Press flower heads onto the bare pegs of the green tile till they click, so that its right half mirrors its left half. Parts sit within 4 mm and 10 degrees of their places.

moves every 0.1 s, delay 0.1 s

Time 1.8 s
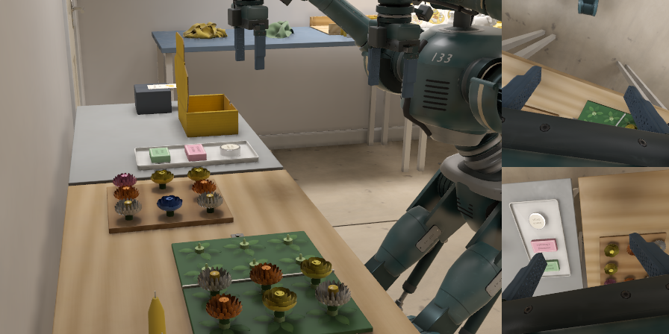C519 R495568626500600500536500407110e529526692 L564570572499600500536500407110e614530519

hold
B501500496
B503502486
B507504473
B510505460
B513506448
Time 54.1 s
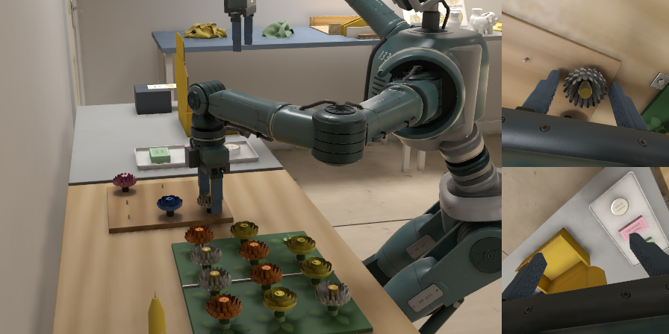C519 R491568688500600500477500403110e556525723 L476625561500600500537500407063e531575511

hold
L500500500500500500497
hold
L500500500500500500497
hold
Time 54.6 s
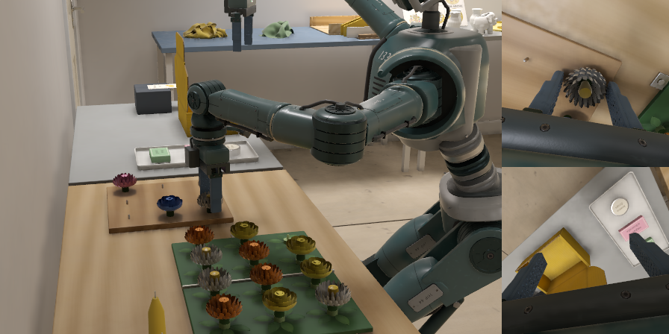C519 R491568688500600500477500403110e556525723 L476625561500600500537500407054e531575511

L500500500500500500496
hold
L500499500500500500497
hold
L500493500500500500497
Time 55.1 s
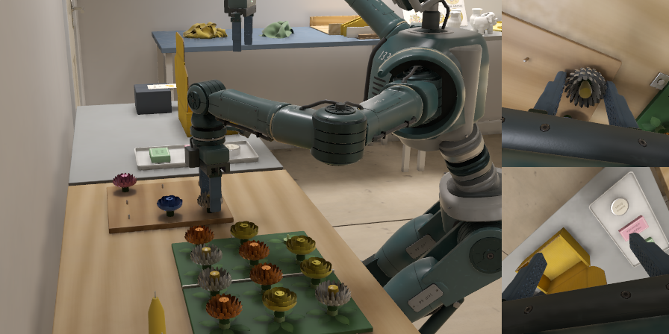C519 R491568688500600500477500403110e556525723 L476625561500600500537500407049e531575511

L500483500
L500471500500500500497
L501459499500500500497
L509460492500500500497
L522473480500500500497
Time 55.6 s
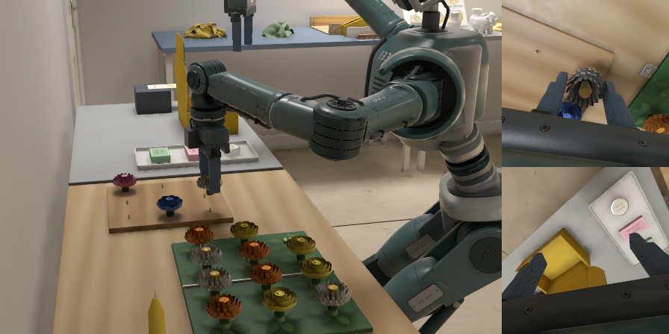C519 R491568688500600500477500403110e556525723 L476610560499600500537500407045e531572510

L532487470500500499497
L536495466500500499497
L537499466500500500497
L537502465500500500497
L538503465500500499497
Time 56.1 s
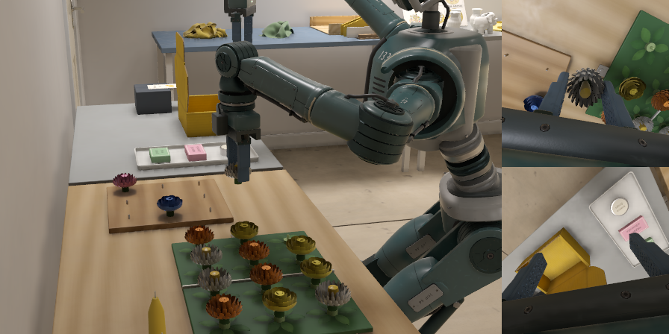C519 R491568688500600500477500403110e556525723 L494605544499600500537500407043e554572499

L537503466500500499497e550505488
Re500502500 L533503469499500500497e545508493
L527504475499500500497
L518503484500500499497
L507502493500500499497
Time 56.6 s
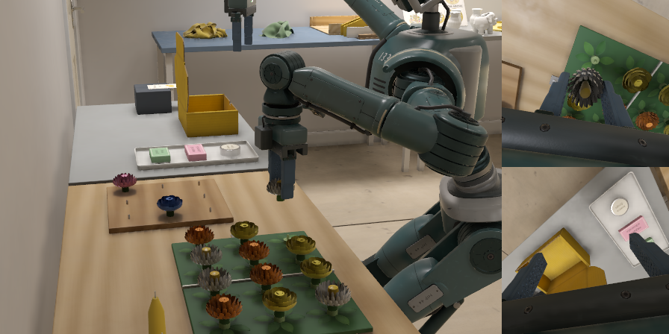C519 R491568688500600500477500403110e556526723 L512608528499600500537500407042e576575495

L501500498500500500497
L500500500500500500497
L500500500500500500497
L500510500500500499497
L499527499500500499497
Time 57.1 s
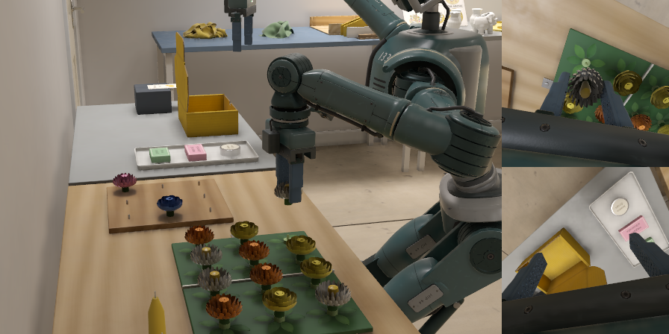C519 R491568688500600500477500403110e556526723 L513609527500600500536500407041e577575495

L500534498500500500497
L501528499500500501497
L500519500
L500514500
L500512500500500500497
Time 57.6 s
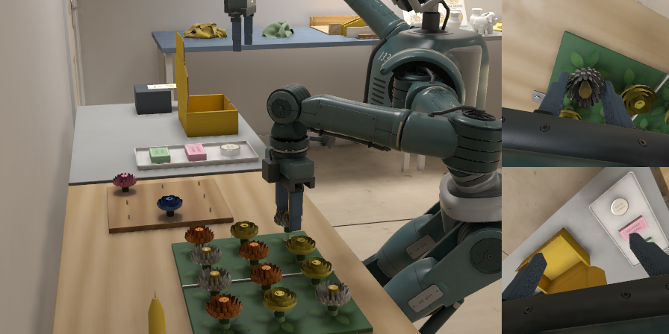C519 R491568688500600500477500403110e556526723 L513623526500600500537500407045e580574495

L500512500
L500511500500500500497e500503500
hold
hold
L501507500500500499497
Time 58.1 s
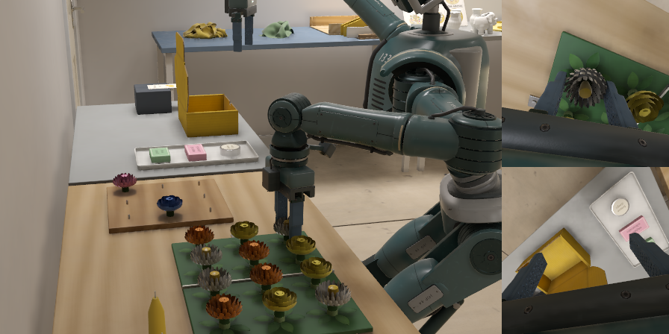C519 R491568688500600500477500403110e556526722 L512625526499600500537500407050e581575495

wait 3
L500503500
L500499500
L500498500
hold
hold
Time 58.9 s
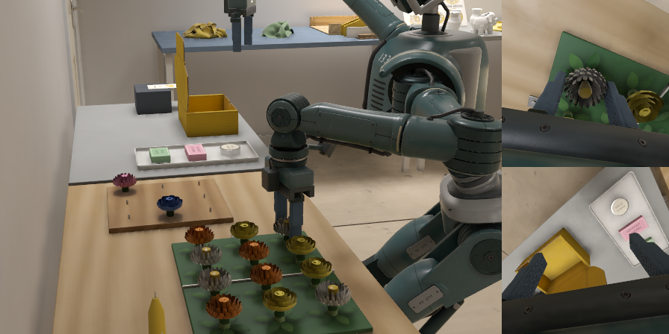C519 R491568688500600500477500403110e556526722 L512625526500600500537500407051e580575495

hold
L500498500500500500515
hold
hold
hold
L500493500
